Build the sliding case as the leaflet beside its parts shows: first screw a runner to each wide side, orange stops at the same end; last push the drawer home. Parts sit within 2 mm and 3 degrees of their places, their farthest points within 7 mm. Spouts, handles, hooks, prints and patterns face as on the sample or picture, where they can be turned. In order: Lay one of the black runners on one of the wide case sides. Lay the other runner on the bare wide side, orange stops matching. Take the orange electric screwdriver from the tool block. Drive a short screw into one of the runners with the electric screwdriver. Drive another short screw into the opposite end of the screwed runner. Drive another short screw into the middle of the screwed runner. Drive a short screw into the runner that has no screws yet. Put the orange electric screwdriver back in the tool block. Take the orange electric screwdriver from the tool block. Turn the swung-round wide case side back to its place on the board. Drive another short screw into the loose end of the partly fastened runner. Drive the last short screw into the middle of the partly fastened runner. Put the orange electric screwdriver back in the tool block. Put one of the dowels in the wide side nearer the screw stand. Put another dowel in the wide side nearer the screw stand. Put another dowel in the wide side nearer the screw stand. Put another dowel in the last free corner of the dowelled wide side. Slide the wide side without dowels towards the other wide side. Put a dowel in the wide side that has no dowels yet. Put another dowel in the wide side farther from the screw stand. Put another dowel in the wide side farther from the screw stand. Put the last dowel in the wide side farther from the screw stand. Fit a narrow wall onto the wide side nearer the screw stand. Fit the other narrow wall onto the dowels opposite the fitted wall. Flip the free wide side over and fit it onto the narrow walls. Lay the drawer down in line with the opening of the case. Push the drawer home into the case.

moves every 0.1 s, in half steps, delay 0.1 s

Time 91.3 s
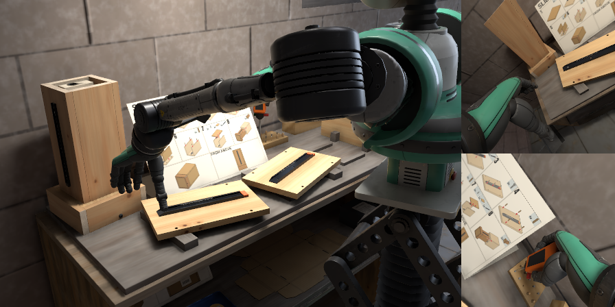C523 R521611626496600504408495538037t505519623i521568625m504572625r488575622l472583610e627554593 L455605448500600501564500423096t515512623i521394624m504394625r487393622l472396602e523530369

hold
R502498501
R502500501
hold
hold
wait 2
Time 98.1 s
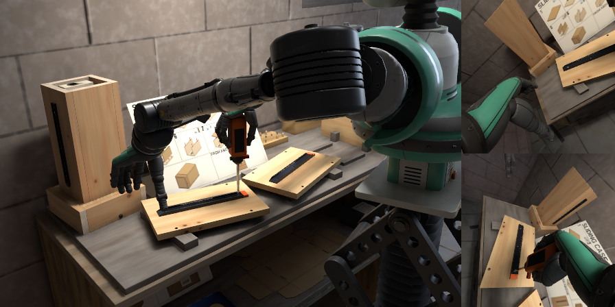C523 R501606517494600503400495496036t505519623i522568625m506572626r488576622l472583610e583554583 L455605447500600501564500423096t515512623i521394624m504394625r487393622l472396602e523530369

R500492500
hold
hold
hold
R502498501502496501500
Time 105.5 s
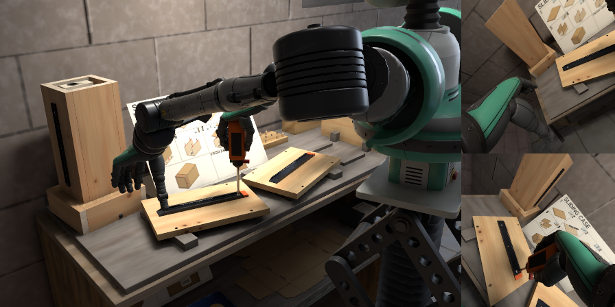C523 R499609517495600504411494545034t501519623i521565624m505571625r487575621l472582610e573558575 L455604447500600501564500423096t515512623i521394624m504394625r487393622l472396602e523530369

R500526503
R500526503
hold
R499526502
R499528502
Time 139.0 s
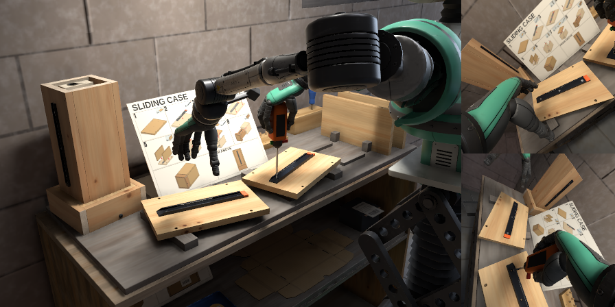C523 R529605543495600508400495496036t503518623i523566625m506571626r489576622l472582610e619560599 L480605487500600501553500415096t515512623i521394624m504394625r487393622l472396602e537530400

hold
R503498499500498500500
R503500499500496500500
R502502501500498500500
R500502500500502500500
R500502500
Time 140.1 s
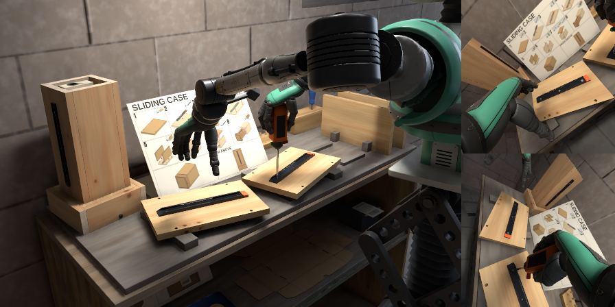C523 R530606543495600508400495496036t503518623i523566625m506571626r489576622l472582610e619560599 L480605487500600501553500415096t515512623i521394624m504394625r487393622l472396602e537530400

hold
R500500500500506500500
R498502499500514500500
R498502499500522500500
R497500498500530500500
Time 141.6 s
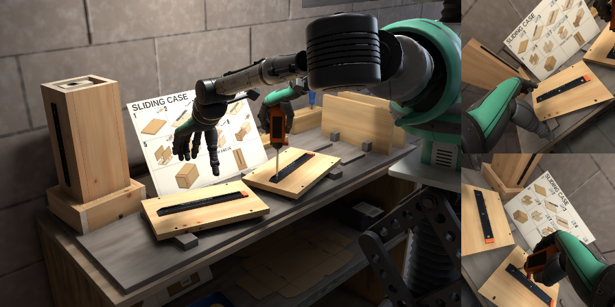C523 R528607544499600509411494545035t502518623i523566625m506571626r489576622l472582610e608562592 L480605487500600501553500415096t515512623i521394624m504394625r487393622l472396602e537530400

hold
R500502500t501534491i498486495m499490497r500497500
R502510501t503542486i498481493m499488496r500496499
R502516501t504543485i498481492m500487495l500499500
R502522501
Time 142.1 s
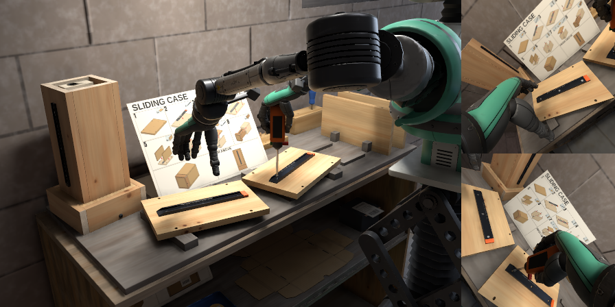C523 R528607544499600509411495545033t498518622i522563624m505570626r489576621l472582610e608562592 L480604487500600501553500415096t515512623i521394624m504394625r487393622l472396602e537530400

R499524502i498484494
R499526502t523545486m498488496r499495500
R501528503
hold
hold
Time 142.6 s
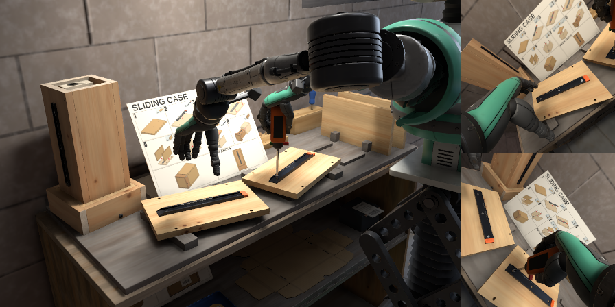C523 R528607544498599510411494545033t497517622i521562624m505569625r488575621l472581610e608562591 L480604487500600501553500415096t515512623i521394624m504394625r487393622l472396602e537530400

Rr500495499
hold
R501526503497500501500
R501526503495500501500
hold
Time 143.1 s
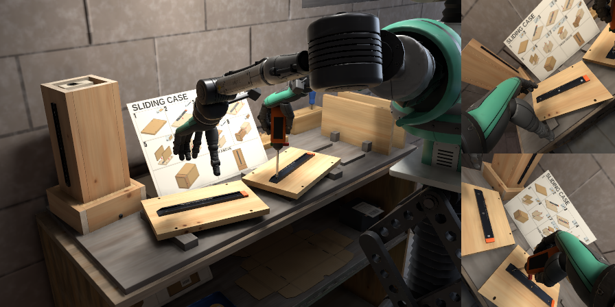C523 R528608543498600509411494545034t498517622i521563624m504569625r488575621l472581610e608562591 L480604487500600501553500415096t515512623i521394624m504394625r487393622l472396602e537530400

R500526504495502501500
hold
R499526502495500501500
R499526502495500501500
R499526502494502503500
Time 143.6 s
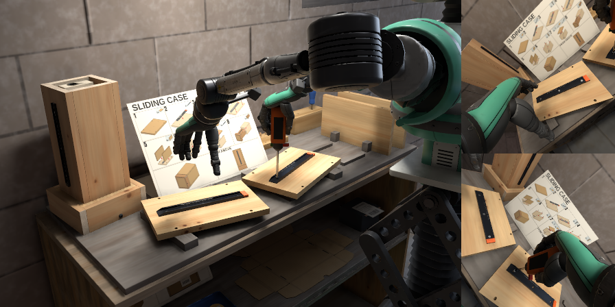C523 R528608544498600507411495545034t498517622i521562624m504569625r488575621l472581610e610563592 L480604487500600501553500415096t515512623i521394624m504394625r487393622l472396602e537530400

R500526500494502503500
R500526500494502503500
R500526500494500503500
R498526499492500502500
R498526499491502504500
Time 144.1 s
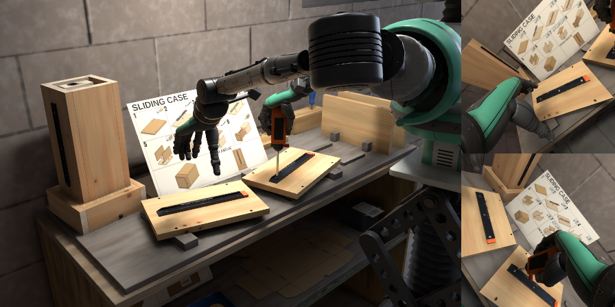C523 R528609544496600505411494544033t497517622i521562624m504569625r488575621l472581610e611564593 L480604487500600501553500415096t515512623i521394624m504394625r487393622l472396602e537530400

hold
R498526499491502504500
hold
hold
hold
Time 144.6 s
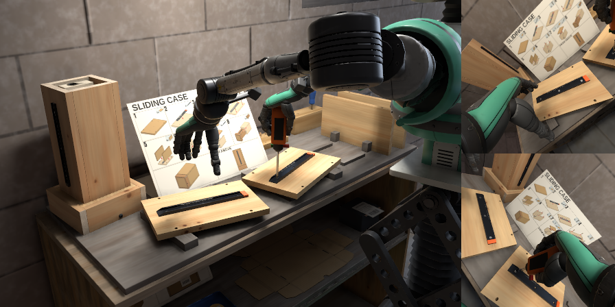C523 R528609544496600503411495545033t497517622i521562624m504569625r488575621l472581610e612565594 L481604487500600501553500415096t515512623i521394624m504394625r487393622l472396602e537530400

R498524496
R498524496
hold
hold
hold
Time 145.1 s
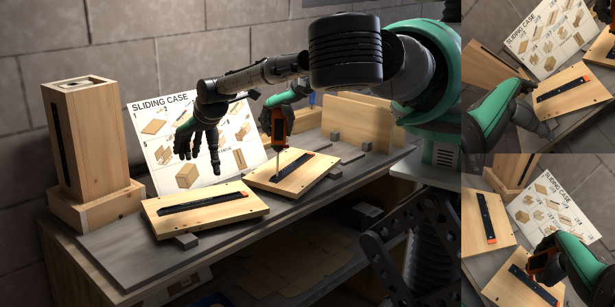C523 R528610544496600503411495545033t497517622i521562624m504569625r488575621l472581610e612565594 L480604487500600501553500415096t515512623i521394624m504394625r487393622l472396602e537530400

hold
hold
hold
hold
R503522499
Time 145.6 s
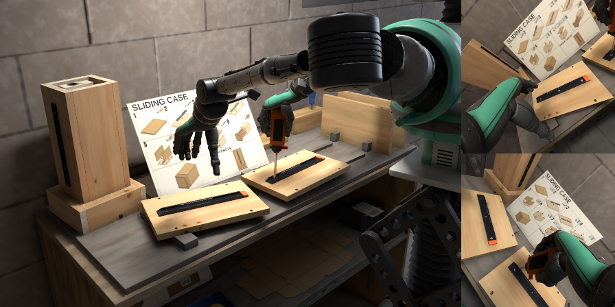C523 R528610544494600502411494544033t497518622i521562624m504570625r488575621l472581610e612565594 L480604487500600501553500415096t515512623i521394624m504394625r487393622l472396602e537530400

R502524501
R502526501
R499526502
hold
hold
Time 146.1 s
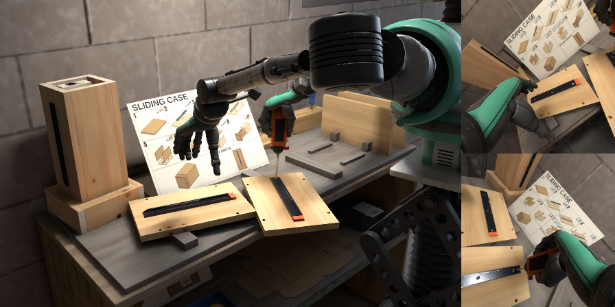C523 R528610543494600500410495544033t496517622i521561624m505569625r488575621l472581610e613565594 L481604487500600501553500415096t515512623i521394624m504394625r487393622l472396602e537530400

R498526503
hold
hold
R499514502
R499502502t521541489i499489496m500490497r500496500
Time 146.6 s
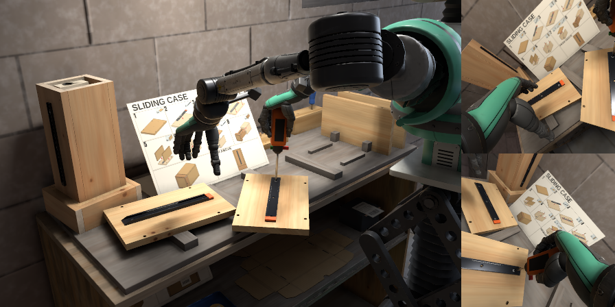C523 R528610543495600500410495544033t496517622i521561623m505569625r488575621l472581610e613566594 L481604487500600501553500415096t515512623i521394624m504394625r487393622l472396602e537530400

R498490503t519537491i499490497m500491498r500497500
R498476503t516534493i499490497
R499468502t512531493m499491497
R501466498t505528494
R501478498t502527494m500491497
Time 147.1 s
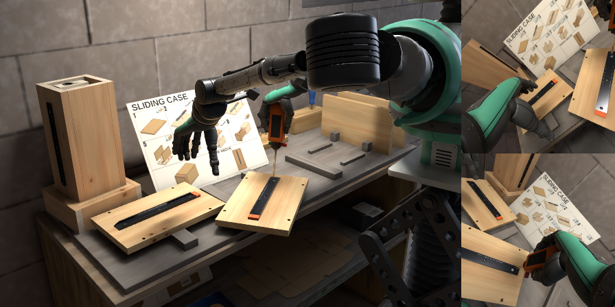C523 R528605544495600500411495546036t507518624i521567625m504570626r488574622l472581610e613564594 L480604487500600501553500415096t515512623i521394624m504394625r487393622l472396602e537530400

Rt501526494l500501500
Rt501526494i500486496
Rt502525494i500487496
hold
Rt503524495i499489496r501498500
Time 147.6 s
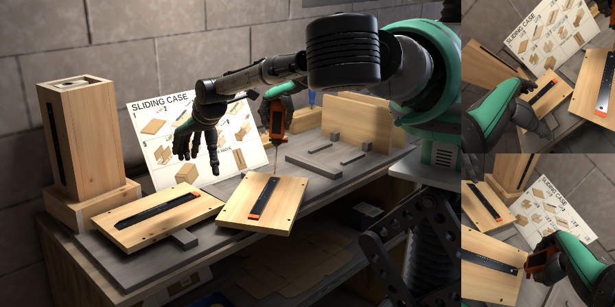C523 R528604544494600500411495546036t502518623i522566625m504570626r488574622l472582610e612563594 L480604487500600501553500415096t515512623i521394624m504394625r487393622l472396602e537530400

R503498499i499489497
hold
Ri499490497
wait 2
R502476501
R502456508
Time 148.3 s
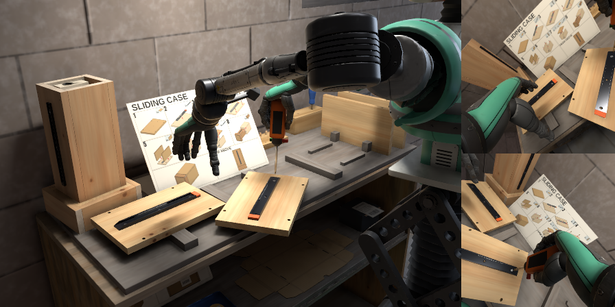C523 R528604544494600500411495546035t501518623i521566625m505570626r488575622l472582610e612563594 L480605487500600501553500415096t515512623i521394624m504394625r487393622l472396602e537530400

R509450537500504500500e518472517
R516462569501510498500e535476527
R522476594501514498500e552484534
R526490603504514498500e557494533
R526496607504514498500e563498531
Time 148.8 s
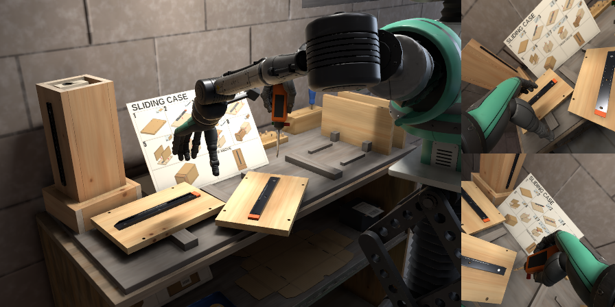C523 R531594556495600501414495551035t501518623i521566625m505570626r488575622l472582610e619558599 L480605487500600501553500415096t515512623i521394624m504394625r487393622l472396602e537530400

R524498606501514498500e560494528
R523500604501516498500e558494524
R525500605504516498500e554496519
R524496606504516498500e551494516
R524498606504516498500e546494513
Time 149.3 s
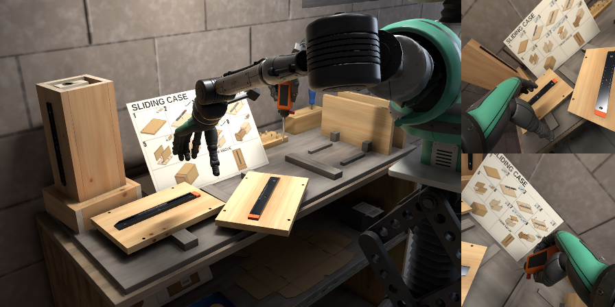C523 R537594584497600503421496562035t501518623i521566625m505570626r488575622l472582610e634558606 L480605487500600501553500415096t515512623i521394624m504394625r487393622l472396602e537530400

R525498605503514499500e545498510
R525498605503514499500e542498508
R525498605502516497500e534494506
R523498604502516497500e528494504
R525498605503514499500e526496503
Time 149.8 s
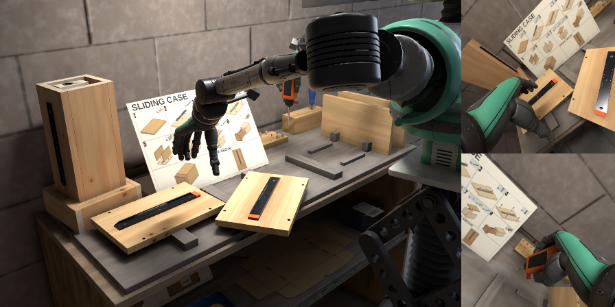C523 R544594612500600505431496572035t501518623i521566625m505570626r488575622l472582610e645557609 L480604487500600501553500415096t515512623i521394624m504394625r487393622l472396602e537530400

R524498606503514499500e520498502
R525496605504516498500e511494502
R525498605504516498500e506494501
R525498605504514498500
R523498604503514499500
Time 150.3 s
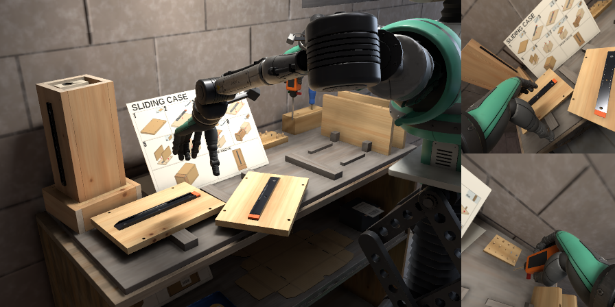C523 R550594637502600507440496580035t501518623i521566625m505570626r488575622l472582610e650555609 L480605487500600501553500415096t515512623i521394624m504394625r487393622l472396602e537530400

R523496604503516499500
R524498602503516499500
R521498595504514498500
R518502584504512498500
R515506571503510499500
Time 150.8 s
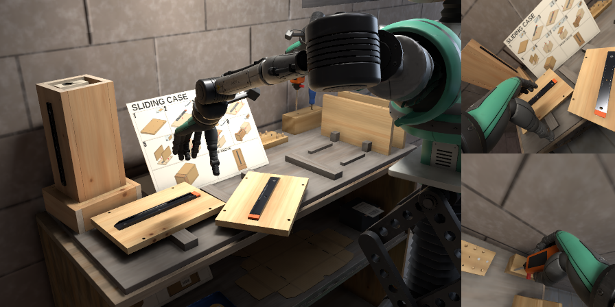C523 R558595667505600508452496588035t501518623i521566625m505570626r488575622l472582610e646555609 L480604487500600501553500415096t515512623i521394624m504394625r487393622l472396602e537530400

R512510555503508499500
R505518531e483498497
R501522510
R498514499
hold
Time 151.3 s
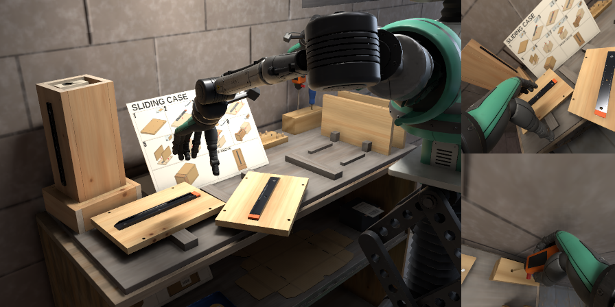C523 R560599679506599508457495590035t501518623i521566625m505570626r488575622l472582610e641555608 L480604487500600500553500415096t515512623i521394624m504394625r487393622l472396602e537530400

hold
R500498500
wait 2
R501500498
R502504497497502501500
R504510498
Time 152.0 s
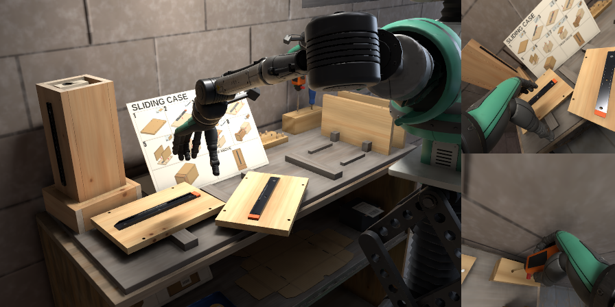C523 R560600679506599509457495590035t501518623i521566625m505570626r488575622l472582610e641556608 L480605487500600501553500415096t515512623i521394624m504394625r487393622l472396602e537530400

R501516498500500500500
R500524500
R500530500
R500538500
R501550498
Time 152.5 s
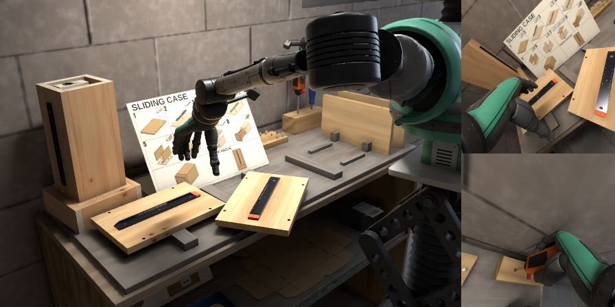C523 R561604679506599508457495590035t501518623i521565625m504570626r488575622l472582610e641558608 L480605487500600501553500415096t515512623i521394624m504394625r487393622l472396602e537530400

R503566499t516526496i499493498m500493498r499497499
R504574505
R499534506
R500514500t505525495i500488497r500499500
R500504496t500524494i500486496m500492497
